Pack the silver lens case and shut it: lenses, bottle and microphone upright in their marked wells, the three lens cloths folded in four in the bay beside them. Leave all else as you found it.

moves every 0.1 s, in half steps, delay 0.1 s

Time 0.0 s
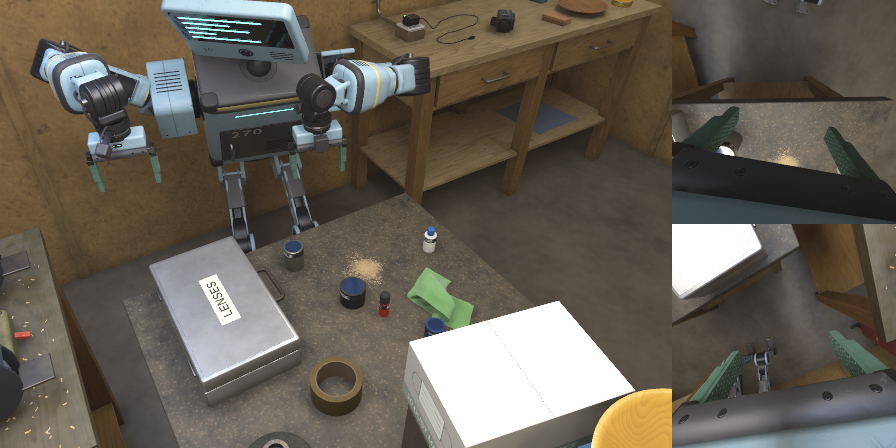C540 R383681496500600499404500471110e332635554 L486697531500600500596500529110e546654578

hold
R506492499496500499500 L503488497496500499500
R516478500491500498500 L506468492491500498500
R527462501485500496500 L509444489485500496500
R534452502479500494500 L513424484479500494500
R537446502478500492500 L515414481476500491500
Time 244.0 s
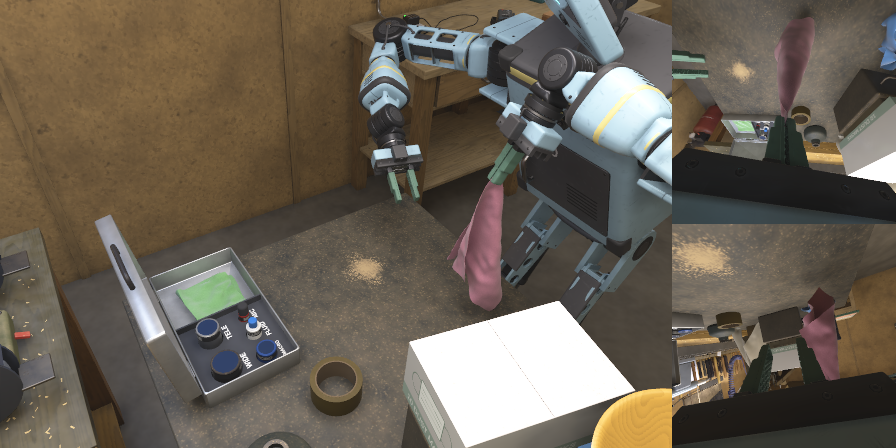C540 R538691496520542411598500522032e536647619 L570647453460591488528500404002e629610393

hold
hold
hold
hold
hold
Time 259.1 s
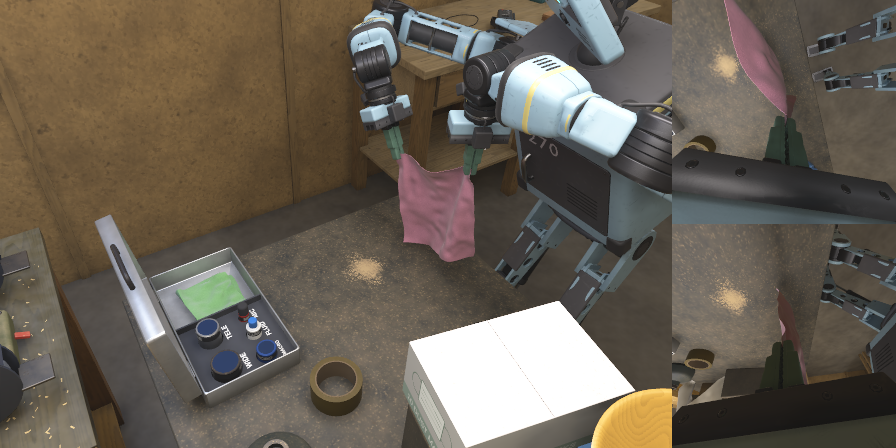C540 R533674515529589464578500563002e531630610 L565659479500600506600500503002e610604412

R486490520508500506500 L494512513506472502500e500496503
R486490520509498508500 L495512516506474502500e499492507
R489492520509498508500 L495510516506474502500
R489492520508500506500 L493510515506474502500
R489492520508500506500 L493512515506474502500
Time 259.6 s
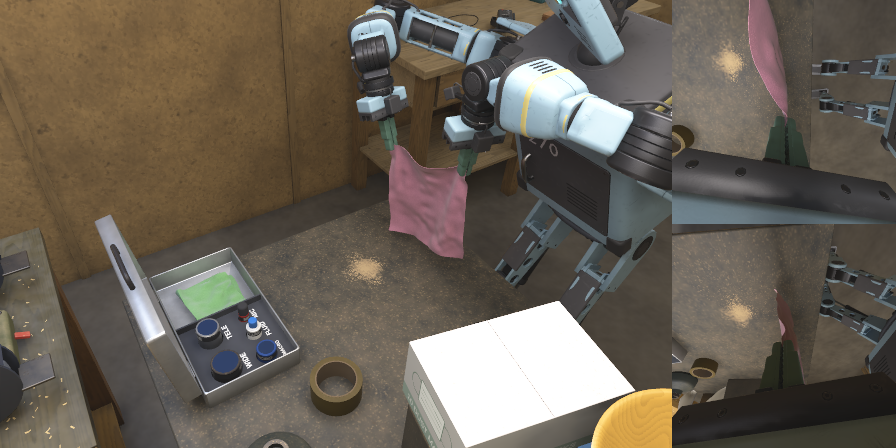C540 R530672521523593472577500564002e532628612 L564663483496599511596500529002e610603413

R489492520508500506500 L493512515506476502500
R488492518508500506500 L493510515504476501500
R488490518506498505500 L494510513504476501500
R489492517506498505500 L493512515505478504500
R490494515508500506500 L493512515505478504500
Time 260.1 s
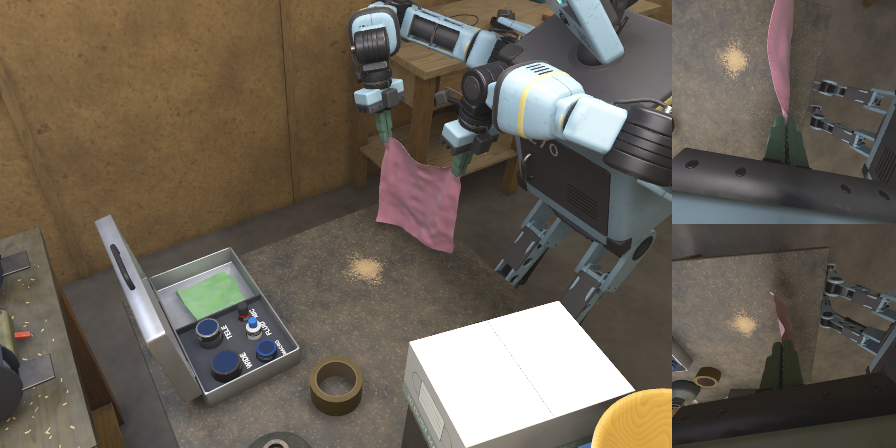C540 R527669526518596478577500564002e533627613 L562666487492599515586500550002e609603414

R492494516508500506500 L494510513503478503500
R493492515506500505500 L496510512503482503500
R495494509 L496506507502490501500
R497498503 L497502503502496501500
L500500500
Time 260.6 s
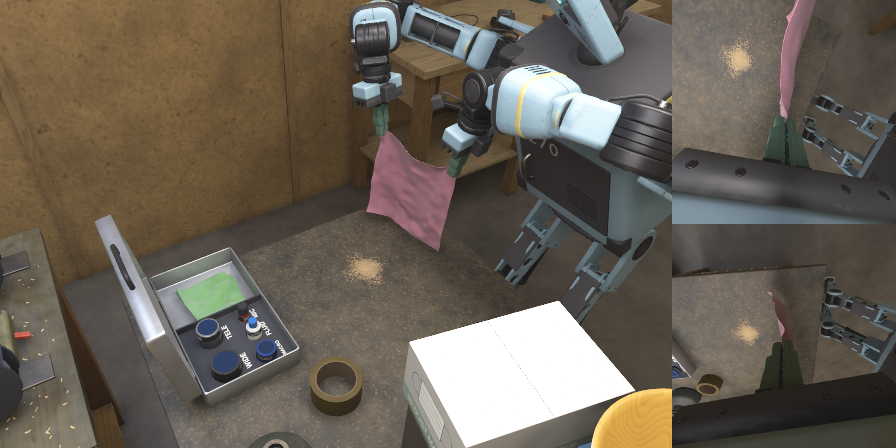C540 R525668530513598484577500564002e533626613 L561668490487598516577500564002e608602416

hold
hold
hold
hold
hold
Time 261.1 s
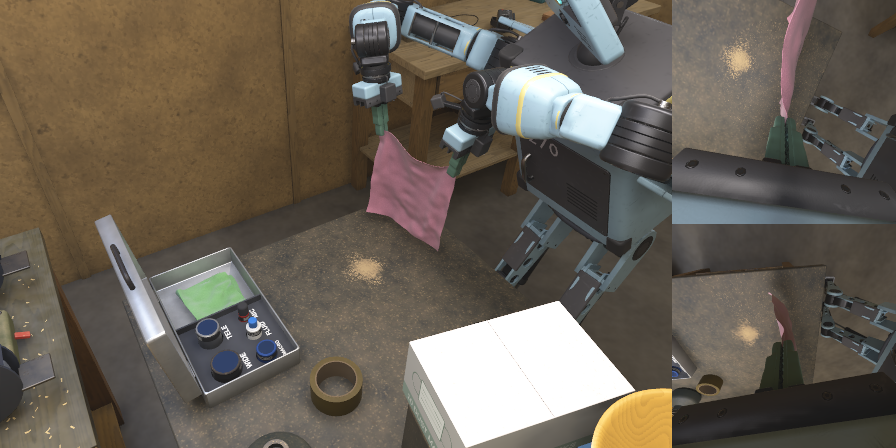C540 R525668530513598484577500564002e533626613 L561668490486598516576500565002e608602416

hold
R492500494500498500500 L495500493
R482500488e493492484 L490498487
R475500480e491488480 L481498479
R472498474 L472498474e498506499
R467498471 L466500472498500499500e500504497
R463498470 L461498468
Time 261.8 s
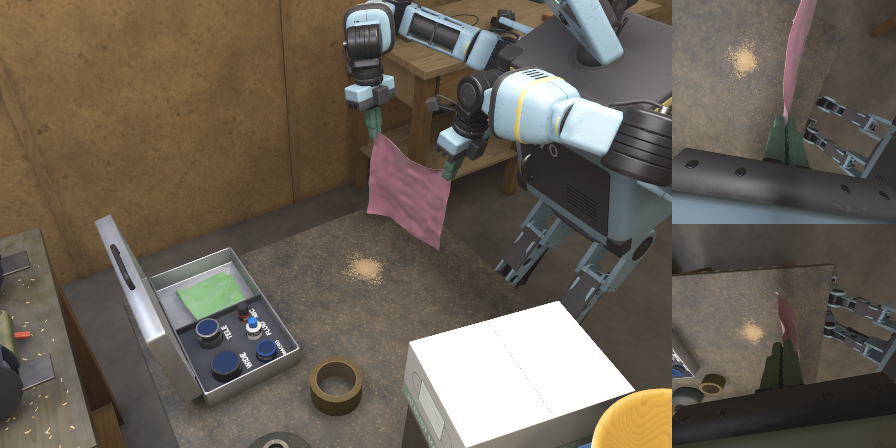C540 R520668526514598484576500565002e531624609 L557668486487598516576500565002e608604414

R461502468 L463500467
R463502467 L463500467
R464504465 L463504467
R463506467 L463508467
R461510468 L463510467
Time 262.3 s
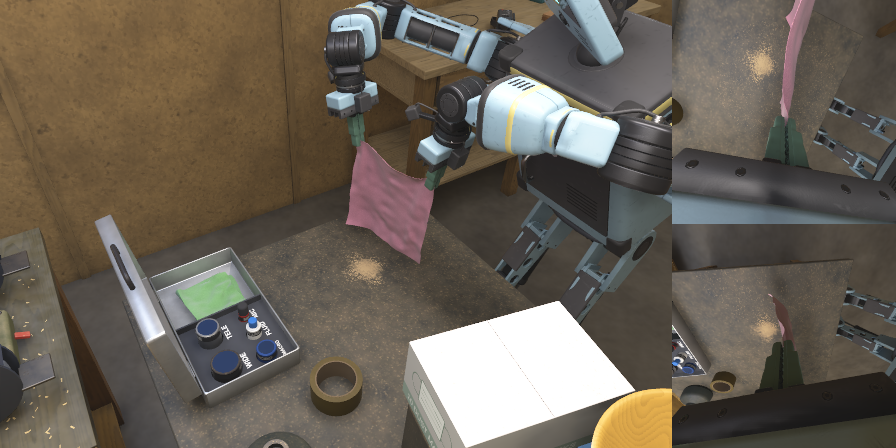C540 R509668518514598484576500565002e527623598 L546668478487598515577500564002e607607413

R463514470 L463514470
R469518472 L467516473
R475518477 L475518477
R481516485 L483518483
R489516491 L488516490
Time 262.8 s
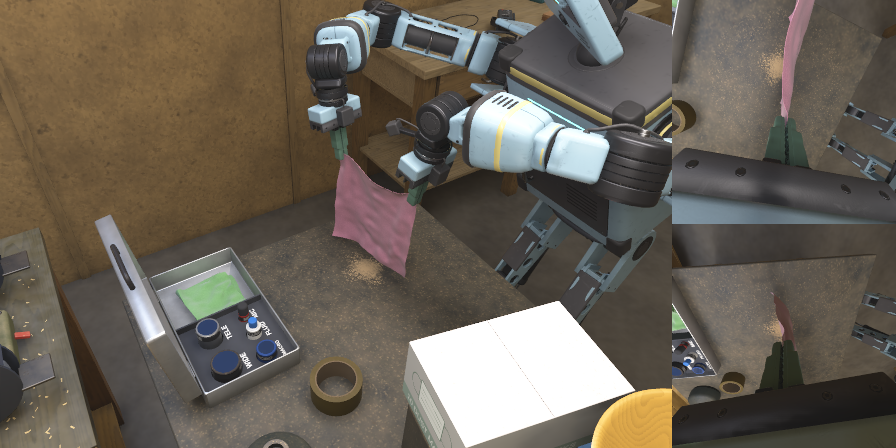C540 R500672510514598484576500565002e523624589 L537672470487598515577500564002e605613413

R498512499e500496497 L498512499
R508510506 L508510506
R516512513 L516512513
R520516516 L519516518
R522518521 L522518521e502494501
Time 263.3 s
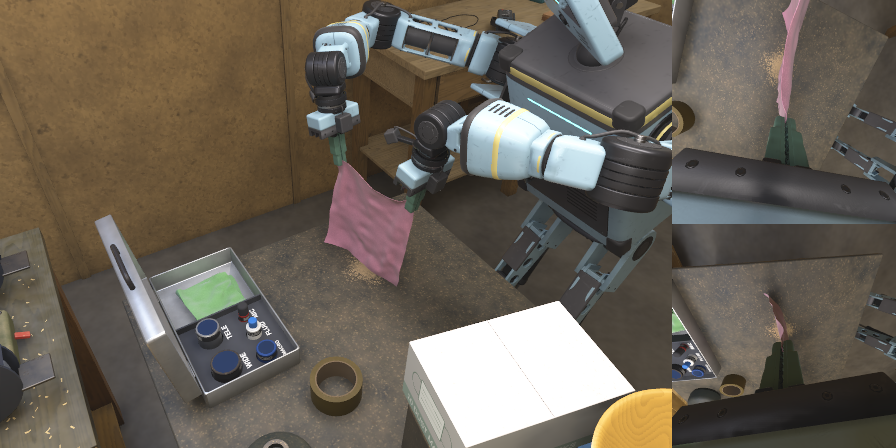C540 R500675510513598484576500565002e524625589 L537676470487598515577500564002e604614412

R525520523 L526520521
R527520524499498502500 L528518523499500502500
R528518523 L528518523497500503500
R528516523497500503500 L527518524497500503500
R528518526497500503500 L527518524497500503500
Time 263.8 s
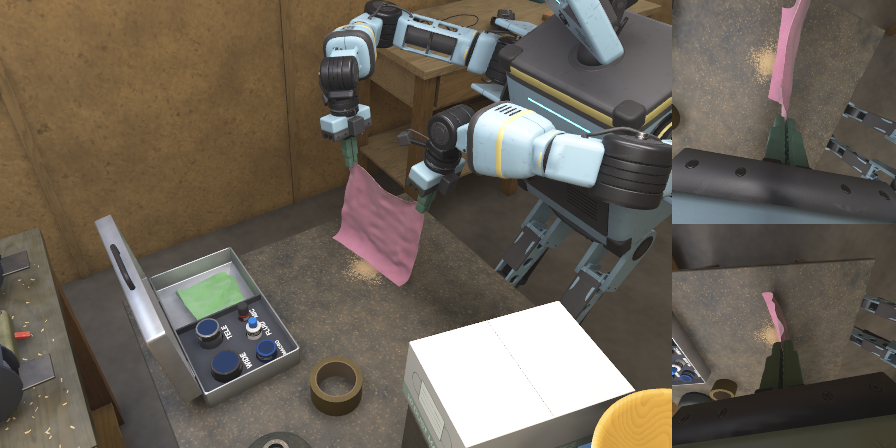C540 R507680516512598483576502565002e526628598 L544681476486598514576502564002e605613412

R527520524496500502500 L527518524497500503500
R525520523496500502500 L527520524497500503500
R526520521497500503500 L526522521497500503500
R526522521497500503500 L526522521497500503500
R526522521 L526522521497500503500
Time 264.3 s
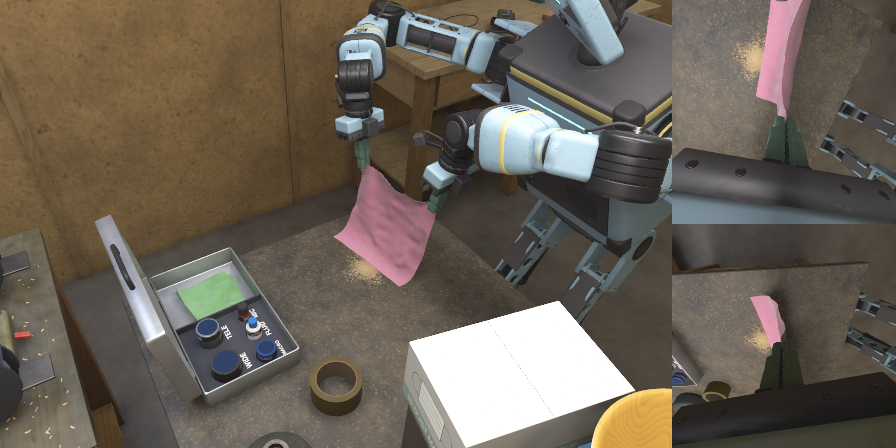C540 R515686522509598480576506565002e529631607 L552687482483598512576506564002e604612414

R524524522497500503500 L524524522497500503500e494490513
R524526522 L524524522
R525526520499500502500 L525526520499500502500
R523526519499500502500 L523526519497500503500
R522526521499500502500 L523526519
